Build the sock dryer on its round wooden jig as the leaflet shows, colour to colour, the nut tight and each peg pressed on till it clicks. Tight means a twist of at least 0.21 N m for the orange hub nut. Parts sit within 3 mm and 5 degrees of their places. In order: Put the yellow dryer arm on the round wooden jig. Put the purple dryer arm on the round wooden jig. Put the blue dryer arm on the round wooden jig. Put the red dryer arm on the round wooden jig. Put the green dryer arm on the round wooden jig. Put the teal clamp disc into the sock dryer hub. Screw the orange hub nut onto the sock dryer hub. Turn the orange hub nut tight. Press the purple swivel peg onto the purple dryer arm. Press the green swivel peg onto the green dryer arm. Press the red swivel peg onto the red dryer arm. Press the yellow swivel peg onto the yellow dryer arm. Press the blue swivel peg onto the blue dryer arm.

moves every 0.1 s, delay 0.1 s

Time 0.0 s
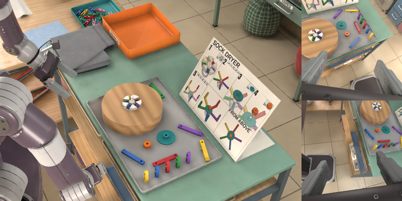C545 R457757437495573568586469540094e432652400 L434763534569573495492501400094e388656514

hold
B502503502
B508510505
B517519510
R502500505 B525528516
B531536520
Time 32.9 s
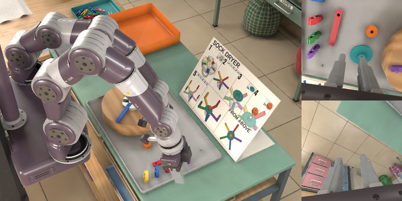C545 R525777451526596495532496595033e464671465 L514819529513599510444499583027e462710536

L505502477502509496500
L502501488
hold
L499499500499500499500
hold
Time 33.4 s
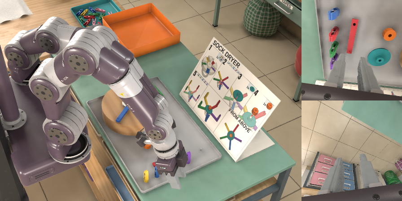C545 R523776447528596492537497593033e461670465 L517821518520597511456499590027e462714529

hold
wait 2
L498499501
R498499501 L498498502
hold
R498498501 L498499501
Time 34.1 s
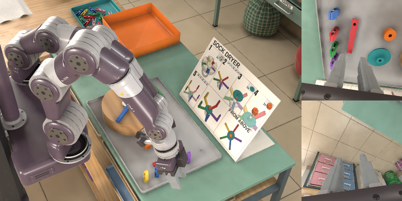C545 R523776447528596492537497593033e461670465 L517820519520597510456500590027e461713529

hold
hold
L497507496
L495515493500499500500
L496521495
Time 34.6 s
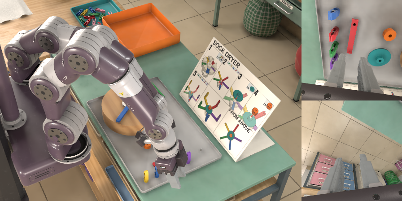C545 R523776447528596492537497593033e461670465 L517822518520597510456500590027e462714529

L498523498500499500500
L498524500
L498523501
L498522501
L499520500
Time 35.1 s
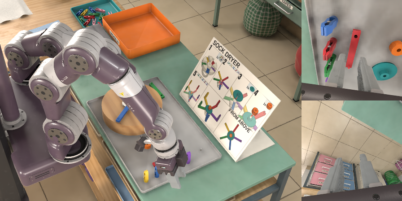C545 R523776447528596492537497593033e461670465 L516835517519598511454499589027e464725527

L499515500
L499511500
hold
hold
L498499501
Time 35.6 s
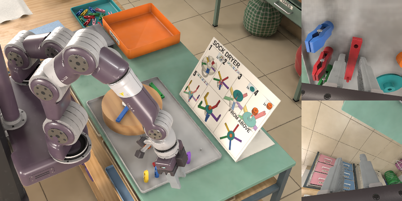C545 R523776447528596492537497593033e461670465 L516843517520597511454500589027e465732526

hold
L499499500
L499499500500500500473
hold
hold
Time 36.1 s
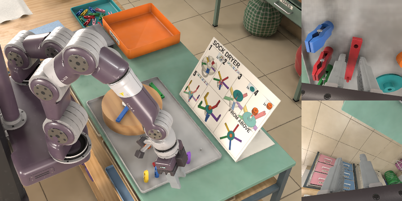C545 R523776447528596492537497593033e461670465 L516843517520597511454500589015e465732526

hold
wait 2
L499487502
L498475505
L494467515500500501500
L490465528501499502500
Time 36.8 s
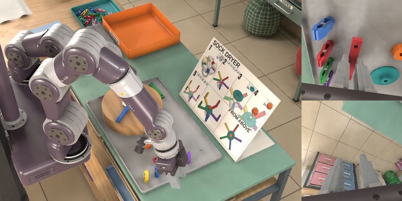C545 R523776447528596492537497593033e461670465 L515836518520597510455500589014e464727527

L487468540501499504500
L485473547501499504500
L484476551500499503500
L484477553500499503500
L484478553
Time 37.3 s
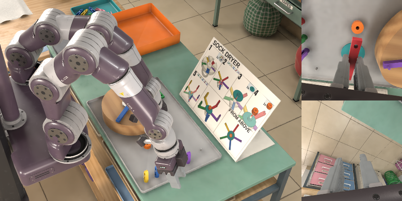C545 R523776447528596492537497593033e461670465 L508820542515598510453498588014e461708541

L484479553
L484481552500499499500
L485485551500499498500
L485491550501499498500
L486498547501499497500
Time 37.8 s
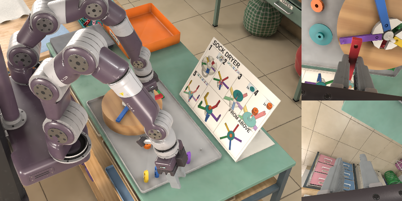C545 R523776447528596492537497593033e461670465 L501811570516598510452499588014e455696559

L488510541501500497500
L491521533501500497500
L494526520
L496524509
L498515503
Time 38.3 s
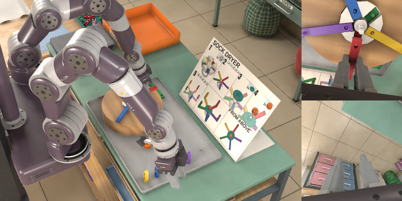C545 R523776447528596492537497593033e461670465 L496820587520597511452500588014e454701572

hold
hold
hold
L500502502
L501505503
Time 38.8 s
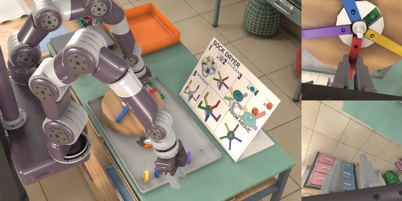C545 R523776447528596492537497593033e461670465 L496823587520597511452500588014e455705572

L501506503
L499506501
L499504500
L499501499
L499501499
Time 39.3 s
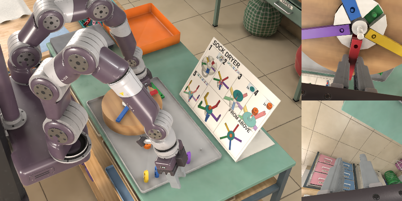C545 R523776447528596492537497593033e461670465 L497826588520597511452500588014e456707573

L500501499
L499502500
L498503501
L498503501
L498503500
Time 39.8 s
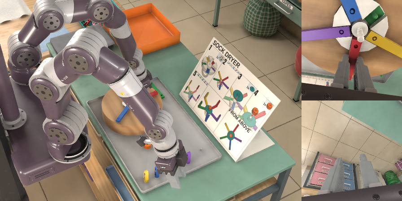C545 R523776447528596492537497593033e461670465 L497828588520597511452500588014e456709573

hold
hold
L499501501
hold
L499501501500500500518
hold
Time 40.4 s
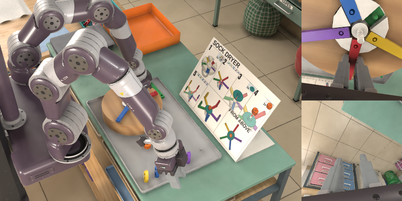C545 R523776447528596492537497593033e461670465 L497828588520597511452500588014e457709573

hold
hold
R498499500
hold
hold
